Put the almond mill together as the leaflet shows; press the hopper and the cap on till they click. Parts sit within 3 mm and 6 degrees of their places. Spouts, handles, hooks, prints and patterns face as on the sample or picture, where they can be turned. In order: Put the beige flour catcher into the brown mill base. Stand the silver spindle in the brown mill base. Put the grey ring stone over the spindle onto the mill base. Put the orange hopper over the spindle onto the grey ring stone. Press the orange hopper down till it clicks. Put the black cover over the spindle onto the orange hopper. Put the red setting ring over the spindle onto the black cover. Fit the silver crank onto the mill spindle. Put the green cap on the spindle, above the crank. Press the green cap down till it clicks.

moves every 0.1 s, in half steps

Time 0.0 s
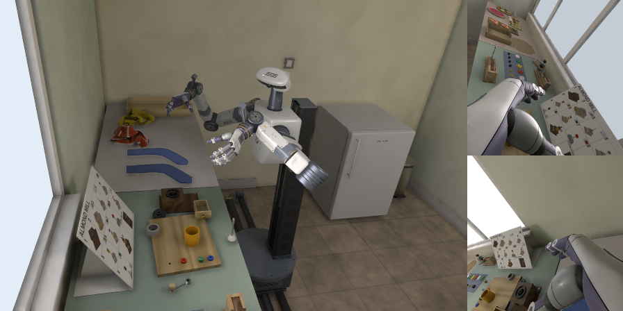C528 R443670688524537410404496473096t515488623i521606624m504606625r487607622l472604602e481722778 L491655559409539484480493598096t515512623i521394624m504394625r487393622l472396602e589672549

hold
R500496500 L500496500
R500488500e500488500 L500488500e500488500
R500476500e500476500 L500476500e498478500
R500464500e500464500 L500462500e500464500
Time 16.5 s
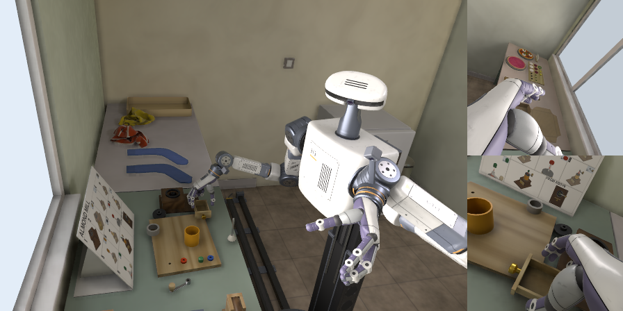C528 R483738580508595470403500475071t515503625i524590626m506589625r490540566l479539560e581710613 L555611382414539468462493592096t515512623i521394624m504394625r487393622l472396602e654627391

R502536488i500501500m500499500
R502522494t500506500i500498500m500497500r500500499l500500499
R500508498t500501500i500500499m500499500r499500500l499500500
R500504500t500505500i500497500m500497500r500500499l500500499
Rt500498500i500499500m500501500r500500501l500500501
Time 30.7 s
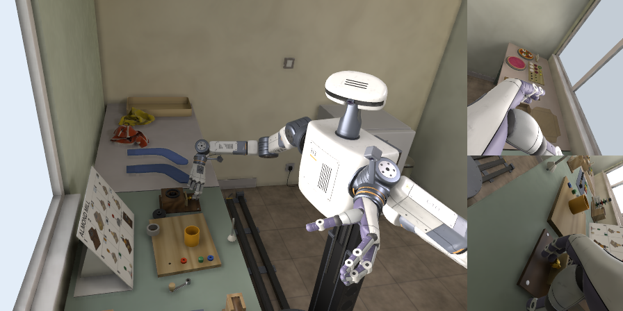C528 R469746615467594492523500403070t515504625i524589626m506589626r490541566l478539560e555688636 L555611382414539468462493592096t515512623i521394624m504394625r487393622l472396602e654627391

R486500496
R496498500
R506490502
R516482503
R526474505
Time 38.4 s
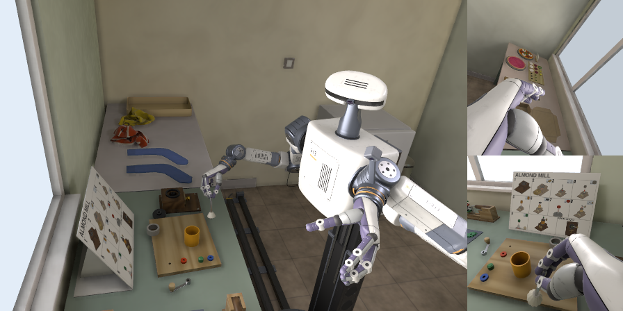C528 R491711565501578437402488482000t516539624i523552625m507555626r490543556l478541551e589700627 L555611382414539468462493592096t515512623i521394624m504394625r487393622l472396602e654628391

R413482573510540502500
R416480571510542500500
R416480571508542500500m499492496
R414480571510540500500
R416482571510540500500
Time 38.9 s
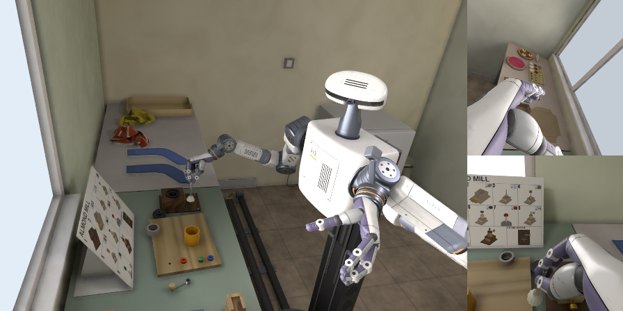C528 R468707584480582446402487516000t516539624i523552625m506555625r490543556l478541551e576702626 L555611382414539468462493592096t515512623i521394624m504394625r487393622l472396602e654628391

R414480571510540500500
R420486567508538500500
R434498554508530502500
R457512535506522502500t498509497i500498499m500494497
R479518517504512500500
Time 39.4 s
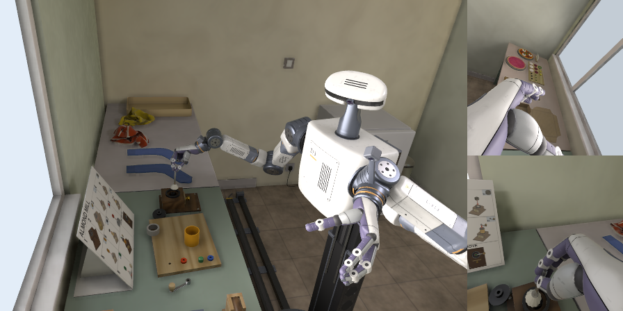C528 R450705599467585459410485541000t517539624i523552625m506554625r490543556l478541551e563702623 L555611382414539468462493592096t515512623i521394624m504394625r487393622l472396602e654628391

R494518504
R500512500
hold
Rt497506498i500499500m500496498
Rr500500501l500500501
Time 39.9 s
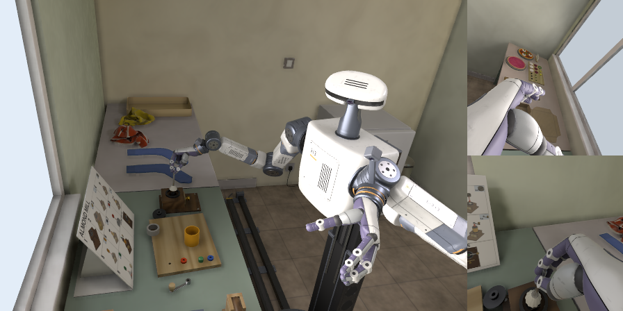C528 R449708600466585461412485544000t517539624i524552625m506554625r490543556l478541551e563703622 L555611382414539468462493592096t515512623i521394624m504394625r487393622l472396602e654628391

Rr500499501
R500500502
R498502506
R498502508
hold
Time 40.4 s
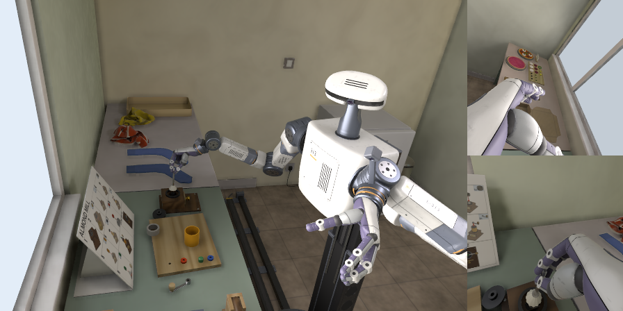C528 R449708601466585461412485544000t516539624i524552625m507555625r490542557l478541552e563703623 L555611382414539468462493592096t515512623i521394624m504394625r487393622l472396602e654628391

hold
hold
R502502498
R502506498
R502510498
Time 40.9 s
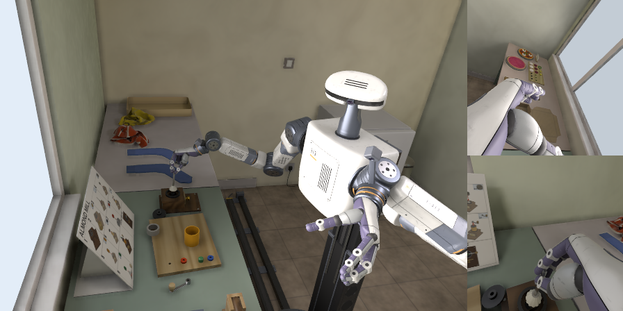C528 R449709601466585461412485544000t516539624i524552625m507555625r490542557l478541552e563703622 L555611382414539468462493592096t515512623i521394624m504394625r487393622l472396602e654628391

R500510500
R500510500
R500510500
hold
hold
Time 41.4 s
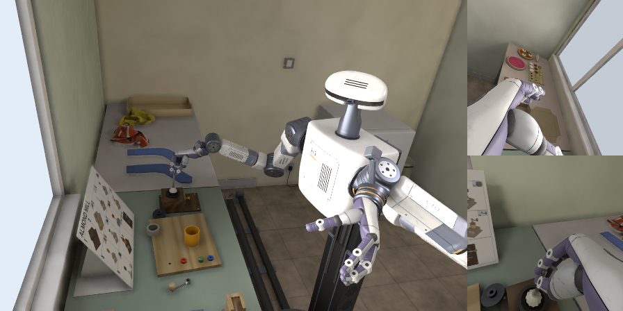C528 R449711601466585461412485544000t516539624i524552625m507555625r490542557l478541552e564704622 L555611382414539468462493592096t515512623i521394624m504394625r487393622l472396602e654628391

hold
R500506500
R500512500t498505499i499500500m499496498
R500512500t499502500i499500500m500499500
Rt500499500i500501500m500501500
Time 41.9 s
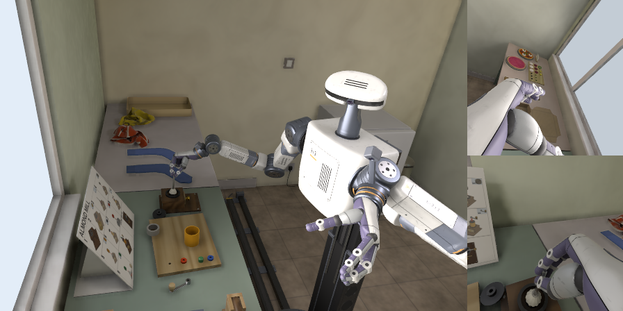C528 R449713601466585461412485544000t516538625i523552625m506555626r490542557l478541552e564704621 L555611382414539468462493592096t515512623i521394624m504394625r487393622l472396602e654628391

Rt500497500i501503500m501503500
Rt500495500i501505500m500505500
Rt499489500i500512500m500511500r500499502l500500502
R502498500t499492500m500508500r500498506l500500503
R504490502t499495500m500505500l500499503
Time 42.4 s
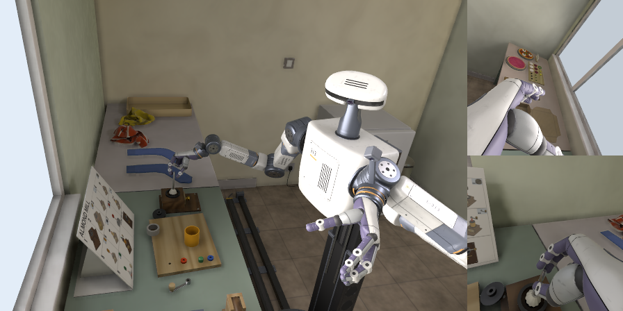C528 R449712601466585461412485544021t515528625i524564625m507565625r490541560l478541554e564704621 L555611382414539468462493592096t515512623i521394624m504394625r487393622l472396602e654628391

R506478504l501497504
R512456512r500500502l501498504
R517442521r500500502l501499504
R517442523r500500502l501500502
R513458516r500500502l500500502
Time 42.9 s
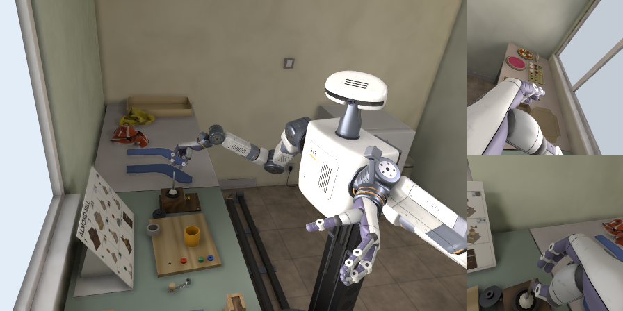C528 R452701605466585461412485544022t515528625i524565625m507566625r490540564l479539559e564701625 L555611382414539468462493592096t515512623i521394624m504394625r487393622l472396602e654628391

R508476508r500500502l500500501
hold
R500500500
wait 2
Rt500499500i500502501m499499499
Rt500491502i499512503m499492494
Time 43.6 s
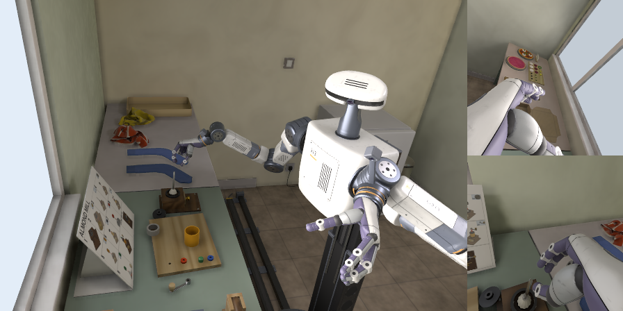C528 R453699605466585461412485544023t515527625i524566626m506565625r490540566l479539560e564700626 L555611382414539468462493592096t515512623i521394624m504394625r487393622l472396602e654628391

R500500500t500477502i498526502m498479476
Rt500467500i494533499m500478459
Rt500469497i495528496m500488462
Ri494516496m501499475
Rm501501489
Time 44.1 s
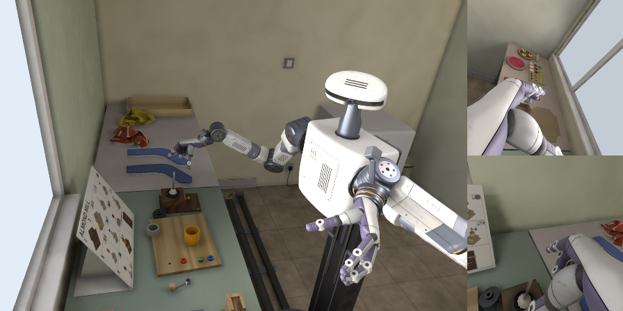C528 R453699605466585461412485544069t515490624i517604624m506544578r490540566l479539560e564700626 L555611382414539468462493592096t515512623i521394624m504394625r487393622l472396602e654628391

Ri497502499
Rm500500497
hold
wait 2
R496496486498500500500t500516501i500489501
R493492468
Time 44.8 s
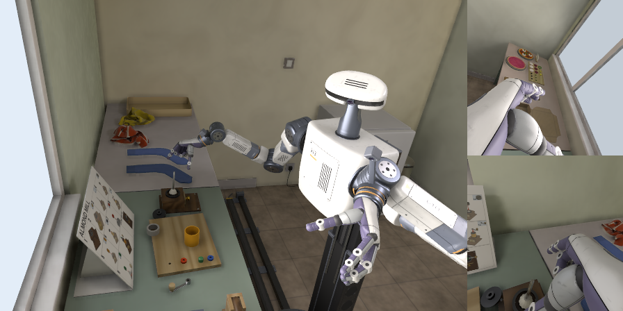C528 R453699604466585460412485544060t515496624i515599625m506544574r490540566l479539560e564700626 L555611382414539468462493592096t515512623i521394624m504394625r487393622l472396602e654628391

R486490441496500498500t500514501i500487501
R479496421494500498500t500502500i500495500
R475518411492500498500t500507501i500489501m500500498r500500498l500501498
R477544411490498496500t500504500i500498500m501500500r499500500l501500500
R479564415490498496500t500508500i500496501m500500499r500500499l500500499
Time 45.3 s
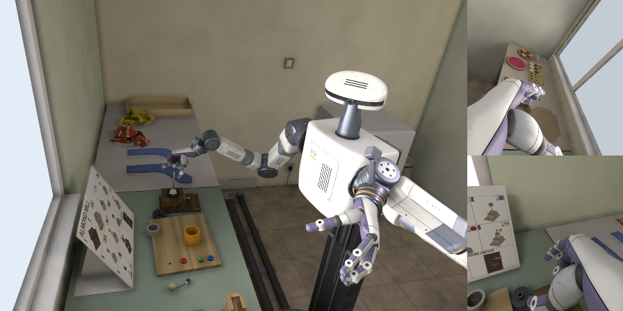C528 R448703584468583455411490545042t515508625i515587626m506544573r490540565l479539559e556704619 L555611382414539468462493592096t515512623i521394624m504394625r487393622l472396602e654627391

R481572419490500496500t500497500i500502500m500500501r500500501l500500501
R481578419492500498500t500496500
R479576419492500498500
R479578417492500498500
R479576419492500498500
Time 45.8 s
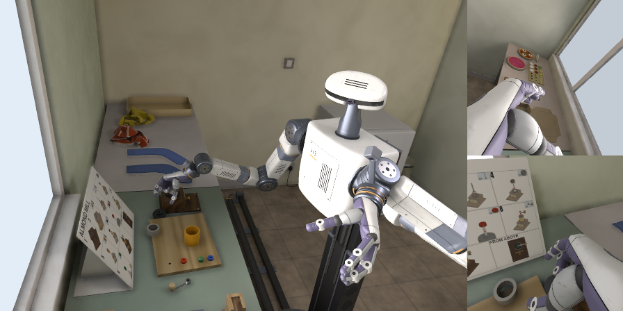C528 R442723563471581449411496545045t515505625i515588626m506544574r490540566l478539560e553712604 L555611382414539468462493592096t515512623i521394624m504394625r487393622l472396602e654627391

R482570429492500498500
R486560437492500496500
R490542456
R493526472498500500500
R498512488498500500500
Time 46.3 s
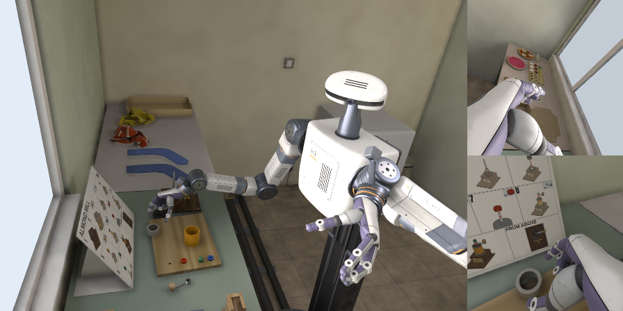C528 R439734550472579445411500545045t515505625i515588626m506544574r490540566l478539560e552715592 L555611382414539468462493592096t515512623i521394624m504394625r487393622l472396602e654628391

hold
R500500502
hold
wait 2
R498506496
R494514490
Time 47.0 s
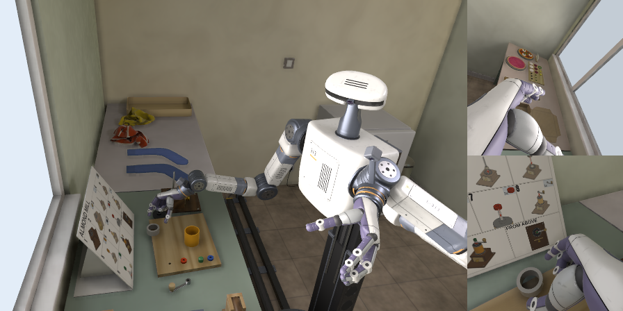C528 R439735550472579445411500545045t515505625i515588626m506544574r490540566l478539560e552715592 L555611382414539468462493592096t515512623i521394624m504394625r487393622l472396602e654628391

R489528480
R485536473t500502500i500497500
R487538474
R491532482
R494522490t500502500i500497500
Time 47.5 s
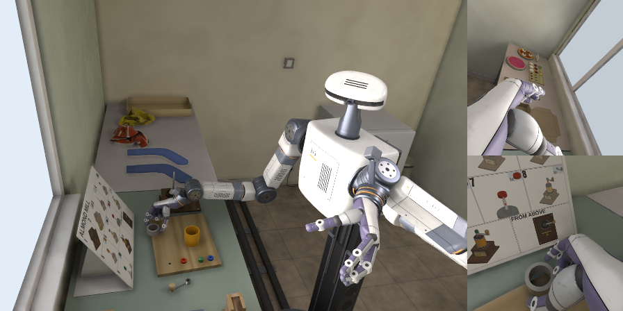C528 R436743545473579445411500545043t515507625i515585626m506544574r490540566l478539560e550716587 L555611382414539468462493592096t515512623i521394624m504394625r487393622l472396602e654628391

R498512494t500502500
hold
R500502500t500502500
Rt500502500
Rt500502500i500497500
Rt500502500
Rt500503500i500496500
Ri500495500
Rt500503500i500495500
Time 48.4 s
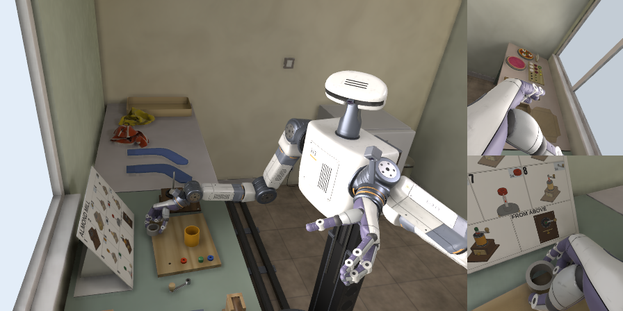C528 R436744544472579445411500545035t515511625i515580626m506544574r490540566l478539560e550716586 L555611382414539468462493592096t515512623i521394624m504394625r487393622l472396602e654628391

Rt500503500i500494500
Rt500503500i500493500
Rt500501499i500497499
Rt501506499i501494498m500500499r500500499l501500499
Rt501511499i501490498m500500497r500500497l501500497
R500496500t501513499i501489498
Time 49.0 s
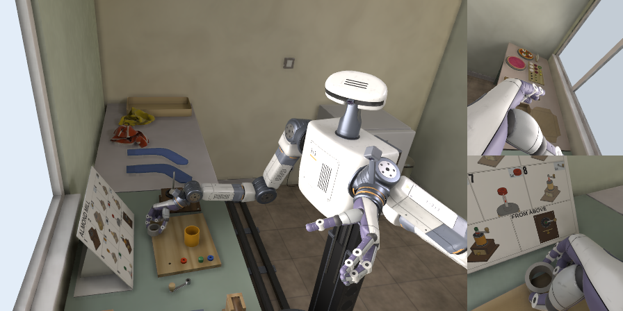C528 R436744544472579445411500545030t515513624i515574625m506544572r490540564l479539558e550716586 L555611382414539468462493592096t515512623i521394624m504394625r487393622l472396602e654628391

R500492500t501513499m500500497r500500497
R500480500i501488498m500500497r500500497l500500498
R500466500m500500497l501500498e492496512
R500460500m500500497r500500497l501501498e492496512
R500464500m500500497r500500497l500501498
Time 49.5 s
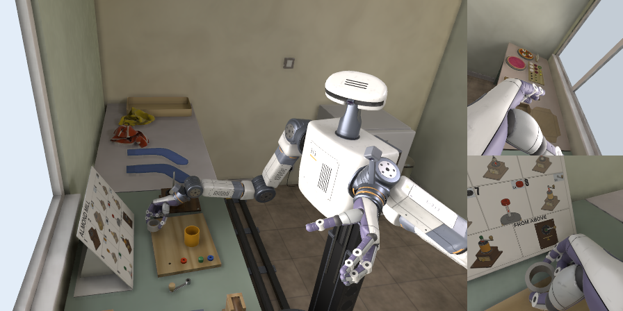C528 R436738544472579445411500545030t515514624i515574625m506544568r490540560l479540555e549716587 L555611382414539468462493592096t515512623i521394624m504394625r487393622l472396602e654628391

R500476500
Rm500500497r500501497l500500498
hold
Rm500501497l500501498
hold
R500496500r499501499
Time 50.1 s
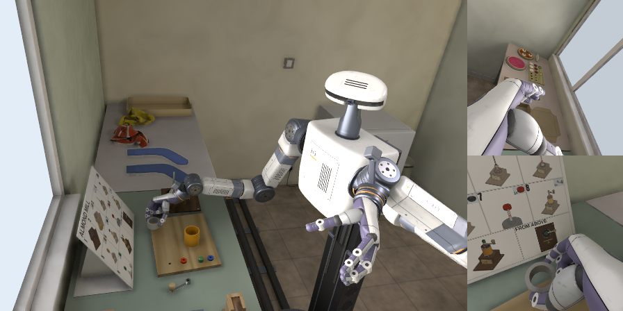C528 R436736544472579445411500545030t515514624i515574625m506545563r490541557l478541551e548715587 L555611382414539468462493592096t515512623i521394624m504394625r487393622l472396602e654627391

R500474502
R500450508
R495436534500502500500r500502499
R492432560500504500500
R489432578500506500500
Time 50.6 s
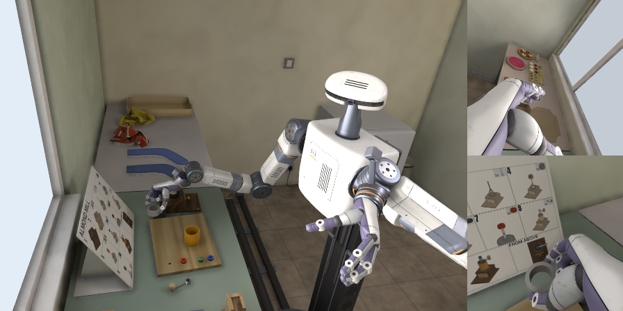C528 R435722552471579445412500547030t515514624i515574625m506545563r490543556l478541551e546713591 L555611382414539468462493592096t515512623i521394624m504394625r487393622l472396602e654628391

R489434586500508500500
R489434590500508500500
R489436588500506500500
R493438588500506500500
R499442586500508500500
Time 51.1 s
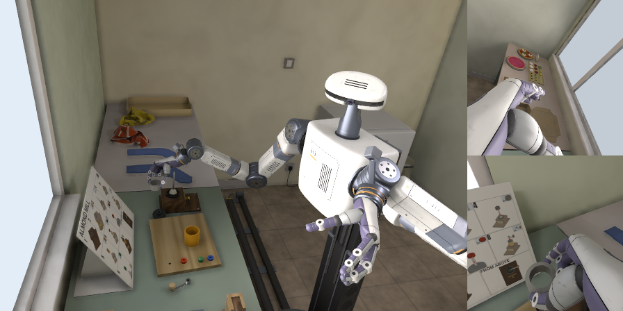C528 R432706575468579447415500552030t515514624i515574625m506545563r490543556l478541551e542708603 L555611382414539468462493592096t515512623i521394624m504394625r487393622l472396602e654628391

R513454585500508500500
R527464585500508500500e522484549
R545476584500508500500
R557486578500508500500
R560508566500506500500
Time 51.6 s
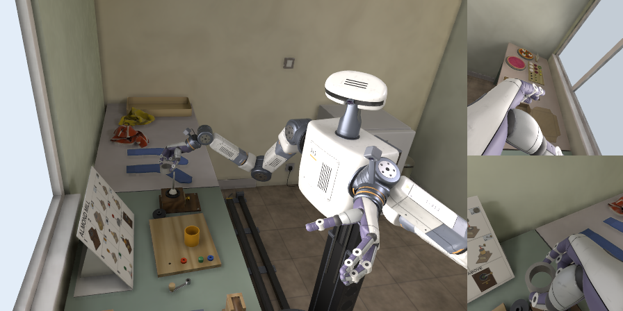C528 R442699595464579450419500558030t515514624i515574625m506545563r490543556l478541551e549705614 L555611382414539468462493592096t515512623i521394624m504394625r487393622l472396602e654628391

R550528552500504500500
R531556529
R514578510500502500500
R502594498
R498596494
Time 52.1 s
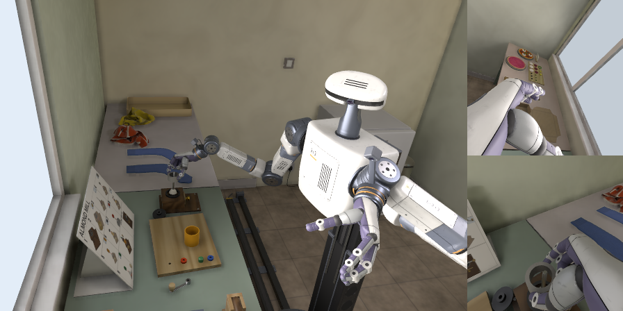C528 R448716600463578450419500559030t515514624i515574625m506545563r490543556l478541551e562710612 L555611382414539468462493592096t515512623i521394624m504394625r487393622l472396602e654628391

R496584494
R498568496t500512498
R500546498
R500526498
R500510500
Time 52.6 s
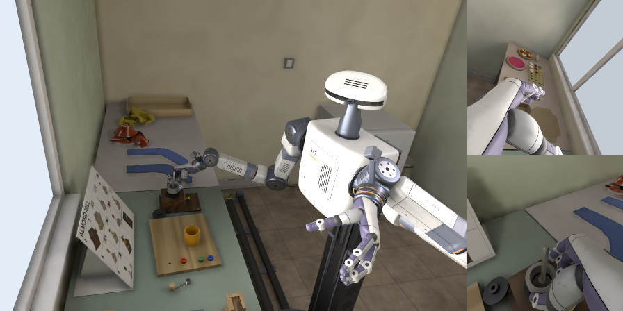C528 R447729600463578450420500559030t514514624i515574625m506545563r490543556l478541551e566712608 L555611382414539468462493592096t515512623i521394624m504394625r487393622l472396602e654628391

hold
R500500500
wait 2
R500504498
R500508498
R500510498
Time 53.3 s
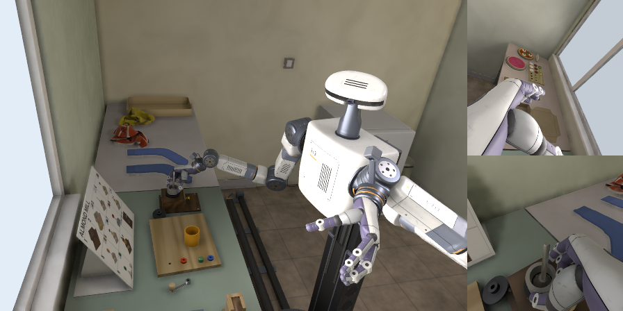C528 R447731599463578450420500559030t514514624i515574625m506545563r490543556l478541551e566713608 L555611382414539468462493592096t515512623i521394624m504394625r487393622l472396602e654628391

R500510500
R500510500
R500510500
hold
hold
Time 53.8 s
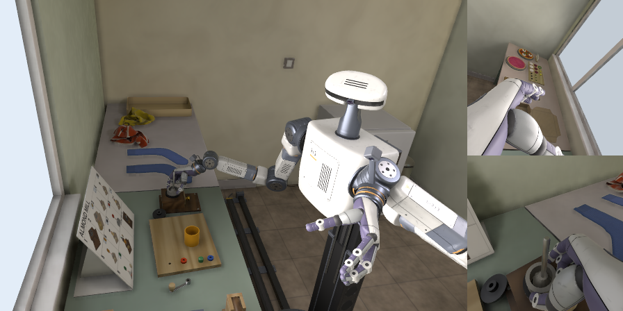C528 R447733599463578450420500559030t514514624i515574625m506545563r490543556l478541551e566713607 L555611382414539468462493592096t515512623i521394624m504394625r487393622l472396602e654628391

hold
R500504500t500509499i501491499
R500506500t500503500i500497500
Rt500499500i500501500
Rt500497500i500503500
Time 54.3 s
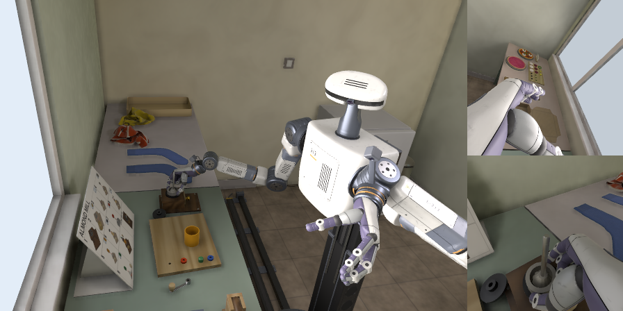C528 R447734599463578450420500559032t514513624i515576625m506545563r490543556l478541551e566713607 L555611382414539468462493592096t515512623i521394624m504394625r487393622l472396602e654628391

Rt500495500i500505500
R502498502t501491500i501511500m500499505r500498504l500499502
R506486506t501496500i500509500m500499506l501498505
R512470514i500505500m500500506r500498507l500499504
R527456533m500500506r500500504
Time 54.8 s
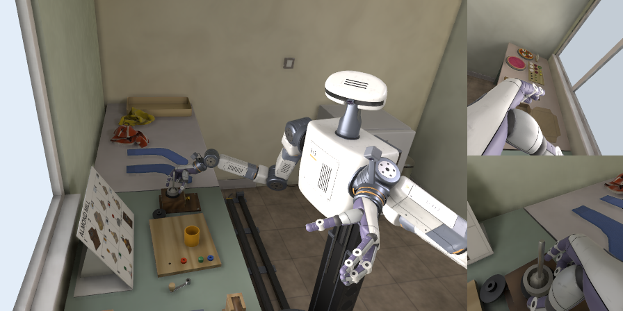C528 R449730601463578450420500559043t515507624i515586625m506544569r490541561l478540555e567712608 L555611382414539468462493592096t515512623i521394624m504394625r487393622l472396602e654628391

R544450546t500495500i500506500m500500505r500500502l500500502
R559460526498496502500m500499504r500500502
R568474490494492504500m500500502r500500502
R574490451492488504500r500500502l500500502
R573496426490486506500r500500502
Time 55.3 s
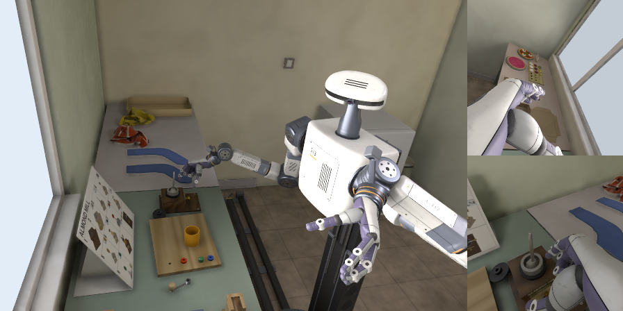C528 R465722600464576445416500555051t515502624i515592626m506544574r490541564l478540558e581711612 L555611382414538468462493592096t515512623i521394624m504394625r487393622l472396602e654628391

R571502412488484506500e575502477
R567504410488484506500r500499501l501500501e571500474
R557506410490484506500r500499501
R545508406488484506500
R529512399488484506500l500499501e528498491
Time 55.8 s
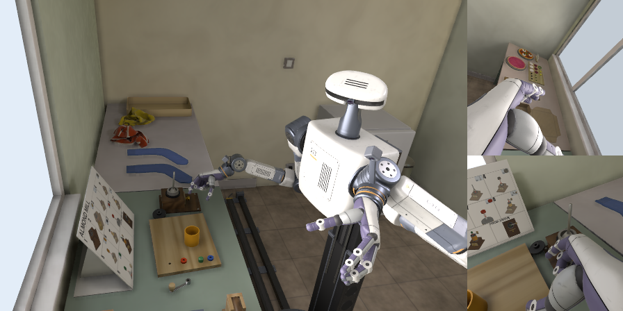C528 R480723576468568434410500543051t515502624i515592626m506544574r490540566l479540559e597712604 L555611382414539468462493592096t515512623i521394624m504394625r487393622l472396602e654628391

R516514394488486506500e510498498
R506518390488486504500e492500506
R498518392488486504500e480510487
R493518402490486504500e475514483
R493516414490488504500e472510491
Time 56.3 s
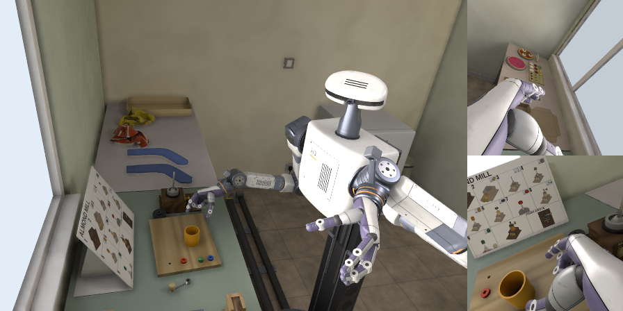C528 R480727549474560424405500532051t515502624i515592626m506544574r490540566l478539560e595713602 L555611382414539468462493592096t515512623i521394624m504394625r487393622l472396602e654628391

R496512436494490504500e478506499
R497506460496494502500e486504498
R499502484
hold
hold
R498506494
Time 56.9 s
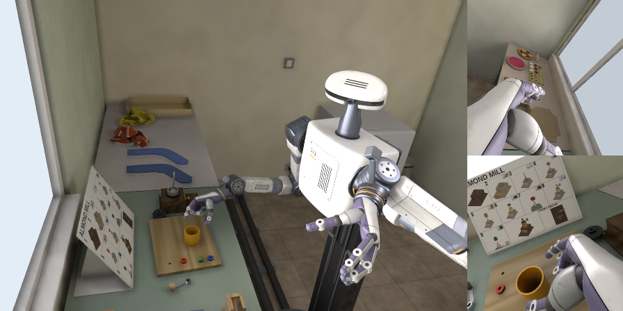C528 R480729542477558422404500529051t515502624i515592626m506544574r490540566l478539560e592714601 L555611382414539468462493592096t515512623i521394624m504394625r487393622l472396602e654628391

R496516486
R493528474e490506492
R491536468t500506500i500496500e484506495
R491536472
R493532478t500505500i500496500
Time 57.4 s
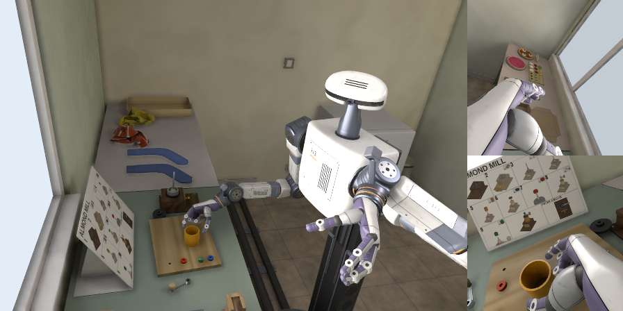C528 R479735536477558422404500529047t515504624i515590626m506544574r490540566l478539560e589715599 L555611382414539468462493592096t515512623i521394624m504394625r487393622l472396602e654628391

R496522486t500504500i500497500l501500499
R498514492t500508500i500492500m500500498r500501498l501501498
R500506498t500499500i500499500m500500501r500501500l501500500
R500502500t500498500m500500501r500500501l500500501
Rt500496500i500503500r500500501l500500501
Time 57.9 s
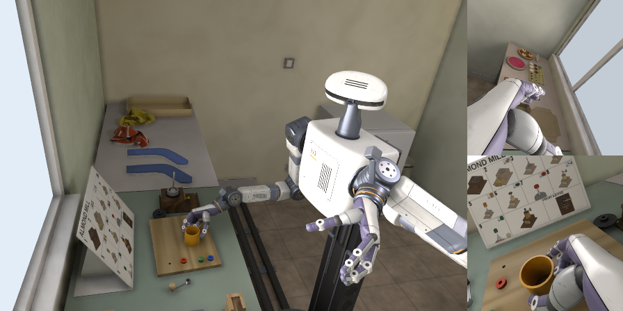C528 R478739534477558422404500529040t515509624i515585626m506544574r490541566l479539559e589716597 L555611382414539468462493592096t515512623i521394624m504394625r487393622l472396602e654628391

Rt500504500i500496500
Ri500496500
Rt500505500i500496500
Rt500499500i500495500
Rt500503500i500496500m500500499
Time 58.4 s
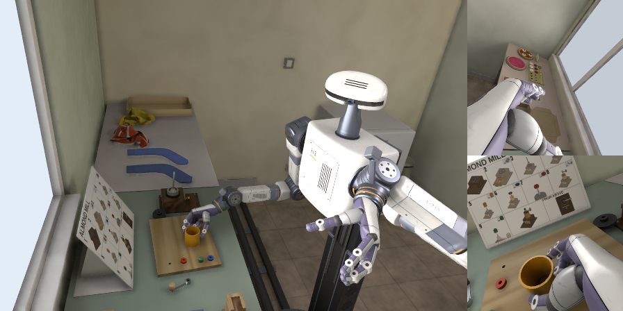C528 R478739534477558422404500529037t515510624i515582626m506544574r490541566l479539560e589716597 L555611382414539468462493592096t515512623i521394624m504394625r487393622l472396602e654628391

Rt501508500i501492500m500500497r500500498l500500498
Rt501513499i501490499r500500497
Rm500500497l501500497
R500498500t501513499i501488499m500500497r500500497
R500492500m500500497r500500497l501501497
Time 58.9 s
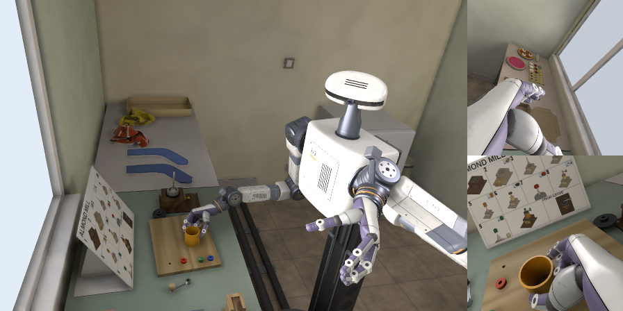C528 R478738534477558422404500529035t515512624i515581626m506544570r490540563l479539556e589716597 L555611382414539468462493592096t515512623i521394624m504394625r487393622l472396602e654628391

R500480500m500500497
R500466500m500500497r500500497l500500498
R500460500m500500497l500500498
R500464500m500500497r500500497l500500498
R500476500
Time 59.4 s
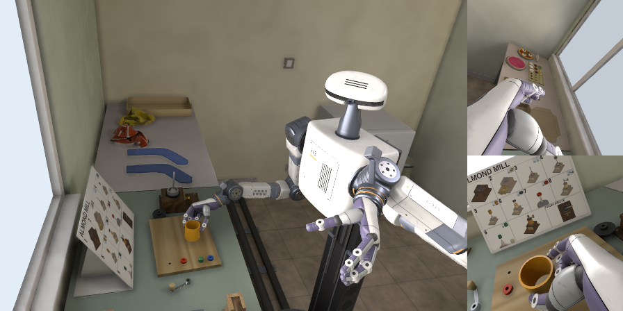C528 R478731534477558422404500529035t515512624i515581626m506544565r491540559l479540553e588716597 L555611382414539468462493592096t515512623i521394624m504394625r487393622l472396602e654628391

Rm500501497r500501498l500501498
hold
hold
R496492510r499501499l500501499
R489482524500504500500
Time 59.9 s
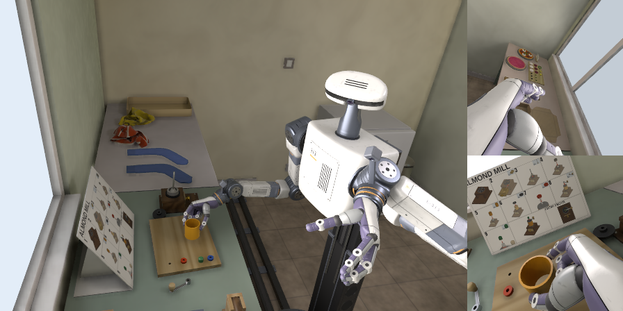C528 R477729535476558422404500529035t515512624i515581626m506545563r490541557l478541551e588716597 L555611382414539468462493592096t515512623i521394624m504394625r487393622l472396602e654628391

R480466547500508500500
R474454567498510500500r500502499
R469444581500512500500
R467440585500514500500
R467438585500514500500
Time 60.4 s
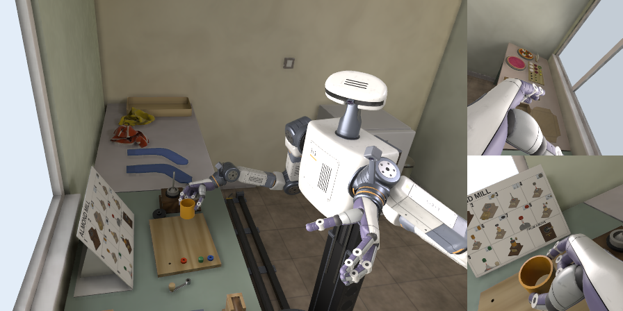C528 R470716553469557424408500538035t515512624i515581626m506545563r490543556l478542551e584714604 L555611382414539468462493592096t515512623i521394624m504394625r487393622l472396602e654628391

R465438585500512500500
R465438585500512500500
R465438587500514500500e468478545
R467440587500514500500
R467442587500514500500
